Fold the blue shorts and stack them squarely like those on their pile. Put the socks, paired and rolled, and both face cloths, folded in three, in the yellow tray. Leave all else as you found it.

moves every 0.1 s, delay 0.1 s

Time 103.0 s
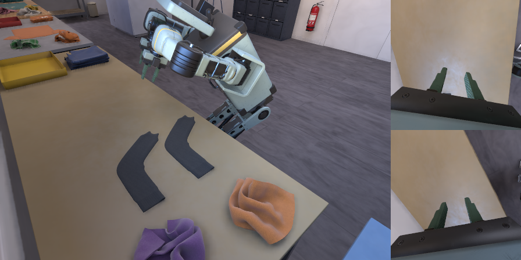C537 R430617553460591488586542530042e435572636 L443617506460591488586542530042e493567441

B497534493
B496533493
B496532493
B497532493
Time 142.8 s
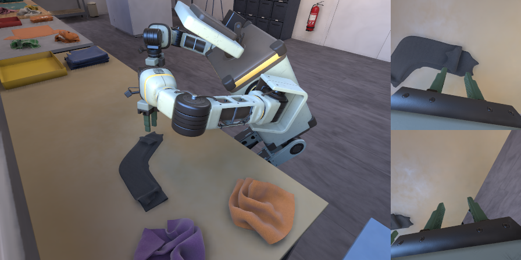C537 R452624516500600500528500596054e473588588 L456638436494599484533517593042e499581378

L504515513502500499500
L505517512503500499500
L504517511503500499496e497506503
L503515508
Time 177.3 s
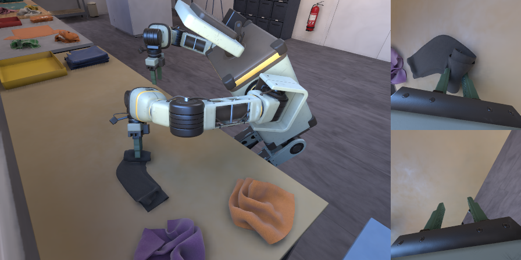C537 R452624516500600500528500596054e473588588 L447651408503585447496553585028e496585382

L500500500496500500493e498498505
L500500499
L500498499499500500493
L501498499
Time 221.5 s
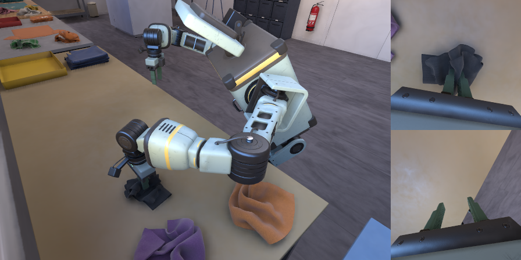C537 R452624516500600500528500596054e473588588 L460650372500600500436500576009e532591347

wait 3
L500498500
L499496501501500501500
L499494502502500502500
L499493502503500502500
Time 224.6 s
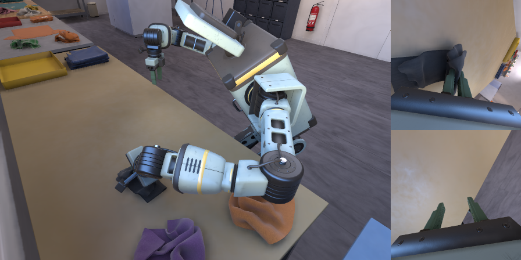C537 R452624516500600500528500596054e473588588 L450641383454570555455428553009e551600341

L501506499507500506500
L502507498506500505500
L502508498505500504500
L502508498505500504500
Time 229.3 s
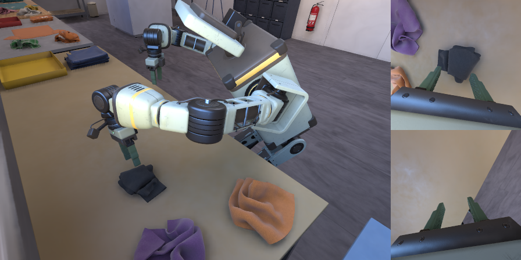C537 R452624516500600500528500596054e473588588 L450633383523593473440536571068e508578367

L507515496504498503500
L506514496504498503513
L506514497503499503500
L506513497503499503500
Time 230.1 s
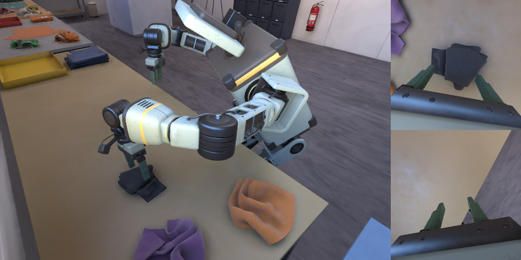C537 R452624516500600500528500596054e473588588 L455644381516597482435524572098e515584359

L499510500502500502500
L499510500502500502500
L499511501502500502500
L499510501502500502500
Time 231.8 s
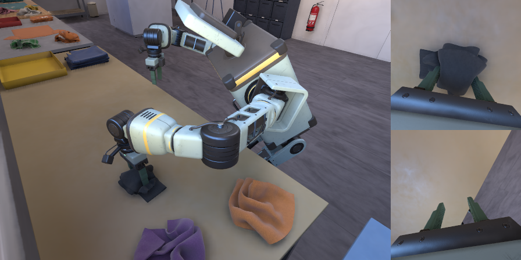C537 R452624516500600500528500596054e473588588 L454652382511599488434517573071e517588357

L501499499498500498490
L501499499497500498490
L500499500497500498495
L500499500498500498500
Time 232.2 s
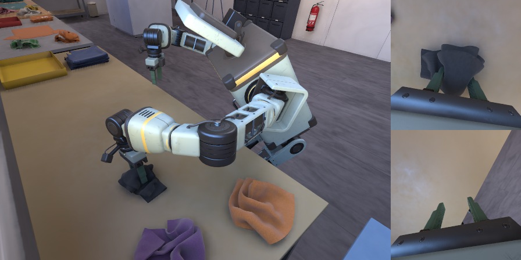C537 R452624516500600500528500596054e473588588 L454652382514598484434521572051e515588358

L500499499498500498492
L501498499497500497500
L501498499497500497493e495494506
L500498500497500498500
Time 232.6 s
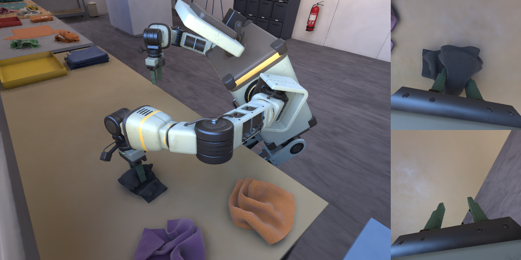C537 R452624516500600500528500596054e473588588 L454651382518596480435526572038e513587360

L500498500497500498500
hold
hold
hold
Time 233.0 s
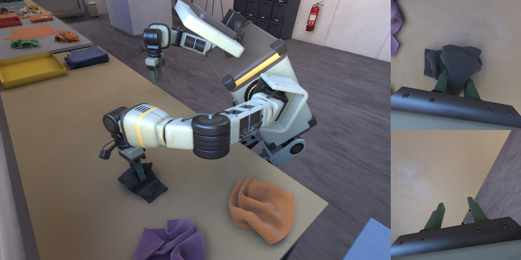C537 R452624516500600500528500596054e473588588 L454651381521595477436531570031e512586362

L500498500505500504495
L500496500509500508490
L501494498511500510500
L501494499512500510496
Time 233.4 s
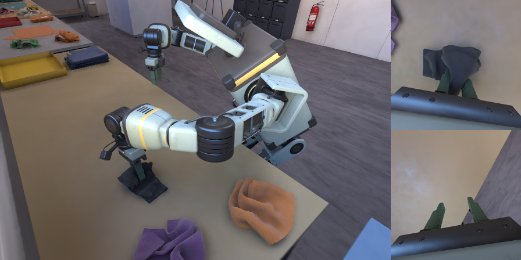C537 R452624516500600500528500596054e473588588 L454650381515597483435522572022e515586359

L500495500512500510500
L500495500512500511497
L501496499512500511500
L501497499512500510500
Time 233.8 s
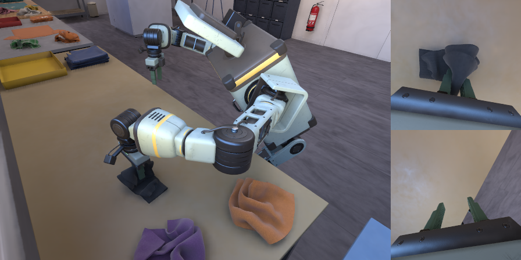C537 R452624516500600500528500596054e473588588 L454648381501600499433502574018e526588351

L501497499512500510500
L501497499512500511500
L501498498512500511500
L502499498512501511500
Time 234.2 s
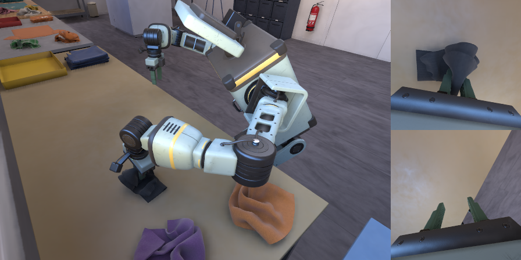C537 R452624516500600500528500596054e473588588 L455646381486598516434478572018e537592345

L502498498512500511500
L502499498513500511500
L502500497513500511500
L502501497512500511500
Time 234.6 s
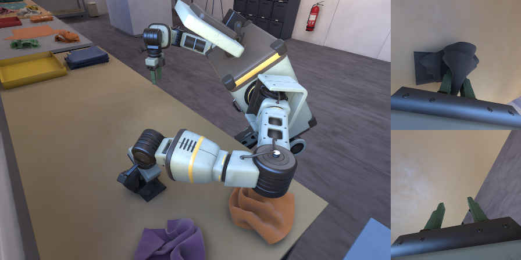C537 R452624516500600500528500596054e473588588 L456645380468588535441452565018e548596341

L503501496512500511500
L504502496512500511500
L503502496512500511500
L503502496512500511500
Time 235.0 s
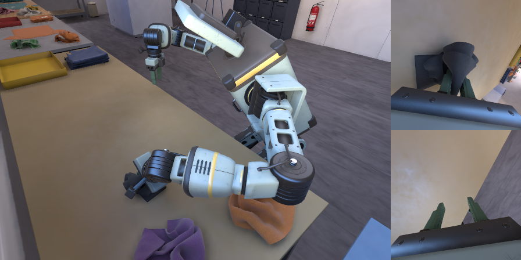C537 R452624516500600500528500596054e473588588 L457646379456576548449435556018e558600340

L503502496512500511500
L503502496512500510500
L501501498507500506500
hold
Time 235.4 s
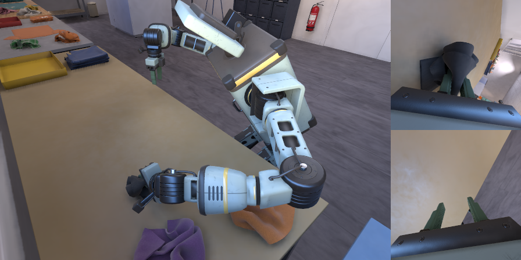C537 R452624516500600500528500596054e473588588 L458646377445558560461419543018e565602339

hold
L500500500
hold
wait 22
L502500499496500496505
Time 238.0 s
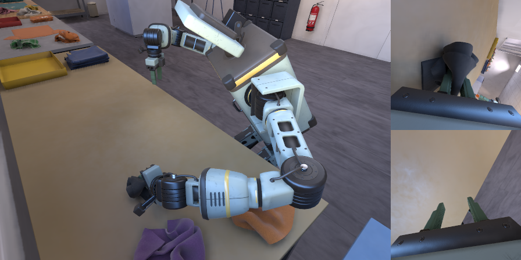C537 R452624516500600500528500596054e473588588 L458647377444554563464416540018e565603339

L504500497491500492511
L504499496489500490500
L504500496489500490505
L504499495488500490500e490492500
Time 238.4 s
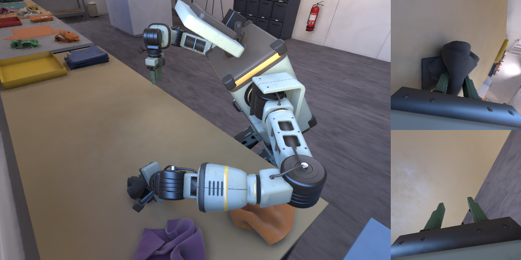C537 R452624516500600500528500596054e473588588 L460646375449565556456424549029e564601339

L504499495488500489505
L505499495488500489500
L505500495488500489506
L505499495488500489500
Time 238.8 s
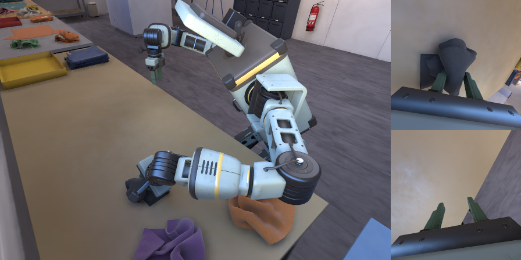C537 R452624516500600500528500596054e473588588 L461646374460580545447440559039e559599340

L505499495487500488505
L505498495487500488500
L505498495488500489503
L504498495489500490500
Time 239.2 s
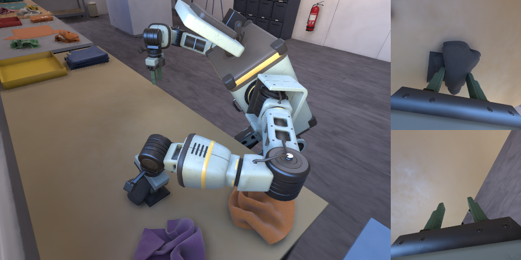C537 R452624516500600500528500596054e473588588 L464646371476593526437465569050e552596341

L504499496490500491504
L503499497490500492500
L503498497491500492503
L503498497491500491500
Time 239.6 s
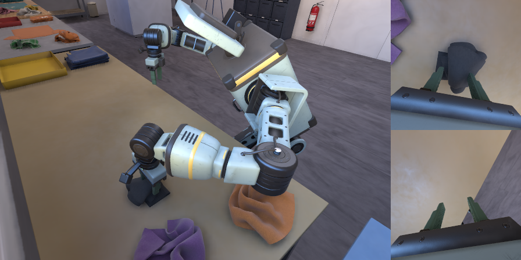C537 R452624516500600500528500596054e473588588 L465645369490599511434485573057e545594342

L502497497491500492505
L500493500493500494500e487491506
L498489503496500496504e488489506
L497487504497500497500
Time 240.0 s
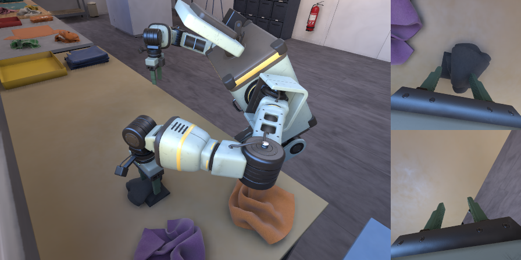C537 R452624516500600500528500596054e473588588 L466643368501600499433502574065e539591345

L497487504496500497505
L496487504496500497500
L496487504497500497507
L495490506498500497500
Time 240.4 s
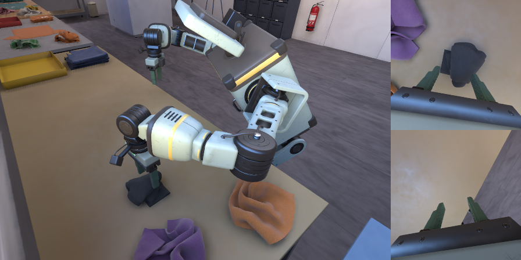C537 R452624516500600500528500596054e473588588 L465638370506600493433509574074e534587347

L493493508498501498507
L492494509498500499500
L493494509498500499500
L496496506
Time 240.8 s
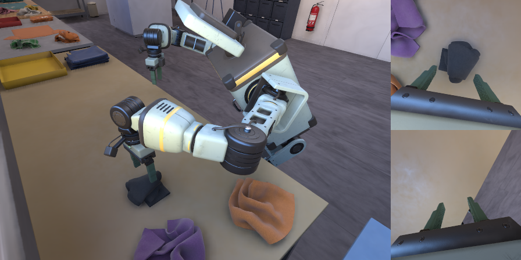C537 R452624516500600500528500596054e473588588 L462634372509599491434513574088e529585350

hold
hold
hold
L500509500499500499504
L501518500498501498508
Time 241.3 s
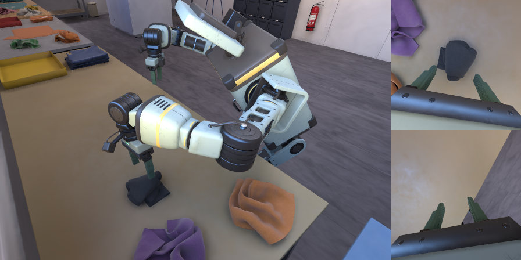C537 R452624516500600500528500596054e473588588 L461633374509599489434514574088e527584351

L502521500497501497500
L502519499497501498500
L501516500
L501513500
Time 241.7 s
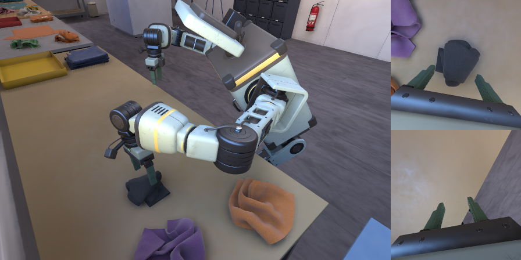C537 R452624516500600500528500596054e473588588 L461641374512598486435519574096e525587352

L500512500
L500511500
L500510500
L500511500500500500503
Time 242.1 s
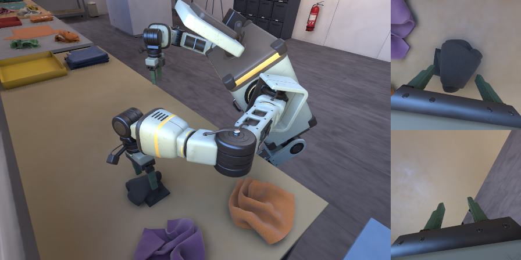C537 R452624516500600500528500596054e473588588 L462646374512598485435519574096e525589351

L499511500
L499510500
L500506500
hold
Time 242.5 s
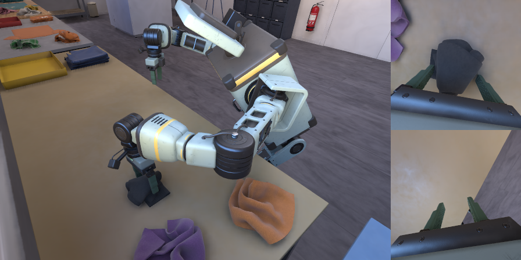C537 R452624516500600500528500596054e473588588 L461651374513598485435519574099e525591351

hold
L500500500500500499492
L500500500500500499484
hold
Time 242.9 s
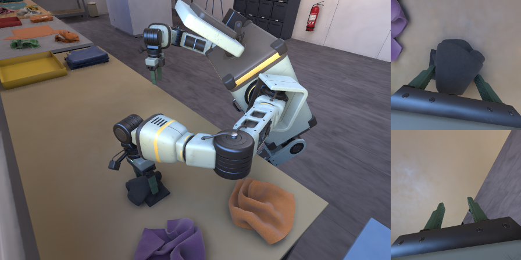C537 R452624516500600500528500596054e473588588 L462651374513598485436520574087e525591351

L500501500499500500493
hold
L500501500499500499490
L500500500498500498500
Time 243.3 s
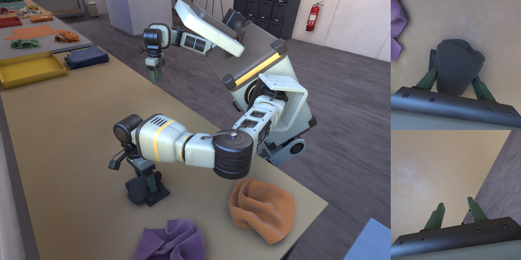C537 R452624516500600500528500596054e473588588 L462652374514598484436521574069e524591351

L500500500497500497492
L500500500496500497500
L500500500495500496492e492495506
L501499499495500496500
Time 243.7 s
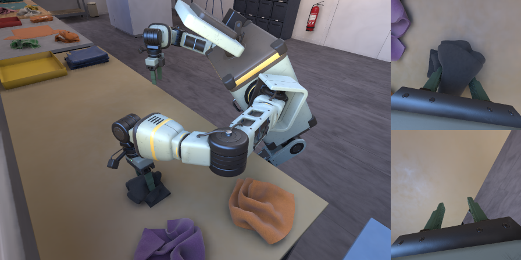C537 R452624516500600500528500596054e473588588 L462652374518596480437527573052e522591353

L501499499496500496492
L500499499495500496500
L500499500494500495493
L500498500494500495500
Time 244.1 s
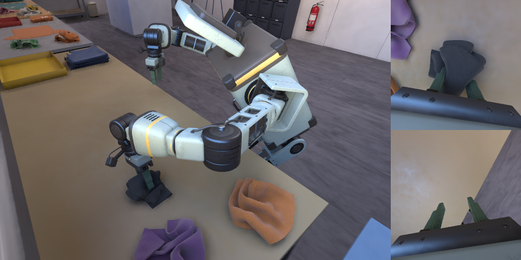C537 R452624516500600500528500596054e473588588 L462651374524593472439536570036e518590356

L501498499494500495492e489493509
L501498499493500495500
Re499500500 L501498500494500495495e489492511
L500499499496500496500
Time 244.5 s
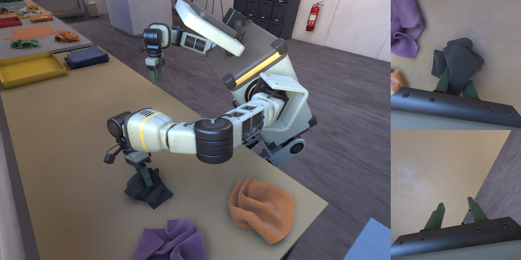C537 R452624516500600500528500596054e473587588 L462651374531588464442548566024e513587360

L500497499499500499494
L501497500500500500500
L500497500500500500493e500493502
L500497500
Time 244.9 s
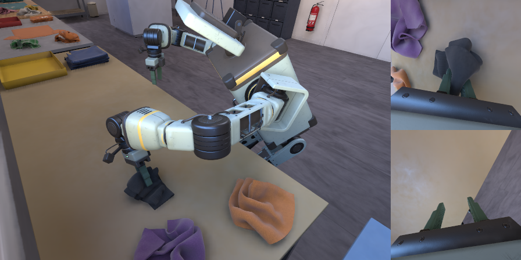C537 R452624516500600500528500596054e473588588 L462650374533586462443550565017e512586361

L500497500
hold
hold
hold
hold
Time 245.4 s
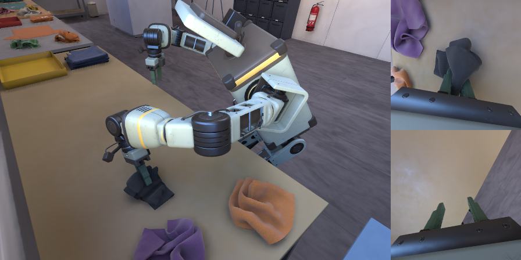C537 R452624516500600500528500596054e473588588 L462649374533586462443550565017e512584362

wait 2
L501495500504500503504
L502491500508499507500
L503487499510499509500
L503486499510499509500
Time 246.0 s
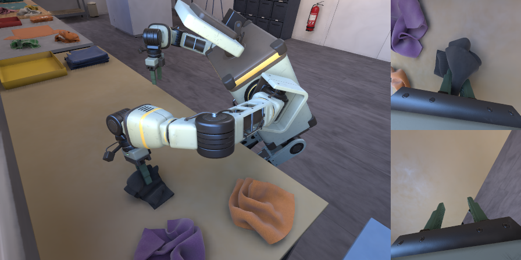C537 R452624516500600500528500596054e473588588 L463647374529590467440544567017e515583359

L503485499510498508500
L502484499510498508500
L502484499509498508500
L502483500509497509500
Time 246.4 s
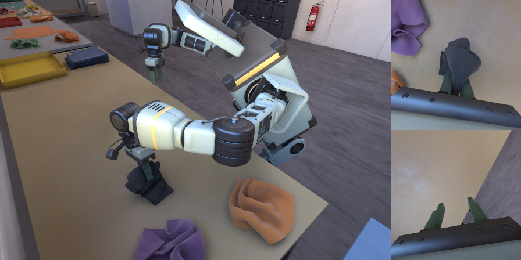C537 R452624516500600500528500596054e473588588 L464640373517597481434525571017e525582353

L500482501509497509500
L498481502509496509500
L497481504509494509500
L496479506509493509500
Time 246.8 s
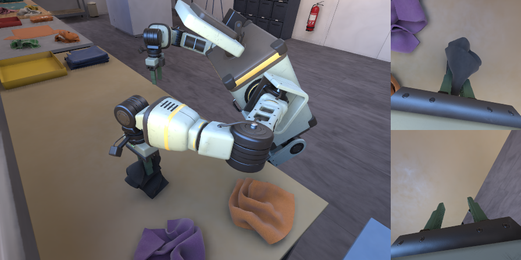C537 R452624516500600500528500596054e473588588 L464633373505600495429507570017e533582348

L494479508508492509500
L493479509508491509500
L493480509507490509500
L493481509506490508500e507493499
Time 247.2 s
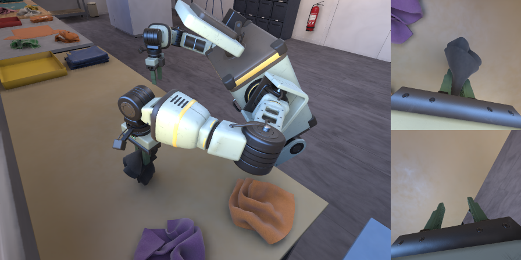C537 R452624516500600500528500596054e473588588 L461623377491599507421488560016e538582347

L491483511505489507500e502493501
L489485513504488507500e498495502
L487486515503487506500
L486485516502486506500
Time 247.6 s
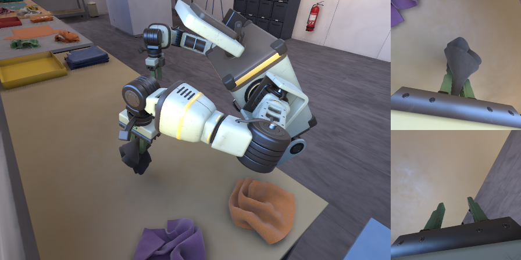C537 R452624516500600500528500596054e473588588 L458617381479597511415476547016e539580347

L485487517502486505500e487498506
L485488517502486505500e486500506
L486490515502488505500e488495507
L489490513501490505500
